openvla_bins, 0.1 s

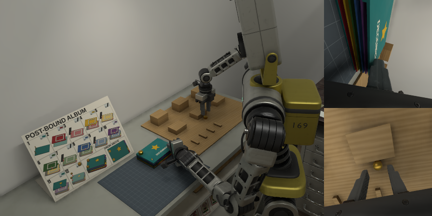R 233 16 1735, 8 85 52, 69 -42 59, 38. L 36 175 1510, -35 -19 92, -19 -95 -26, 0. Base. Camera 973, -8 -85 -51

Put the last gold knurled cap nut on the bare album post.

128 133 131 128 128 128 88 128 128 128 128 128 128 0 128 128 128
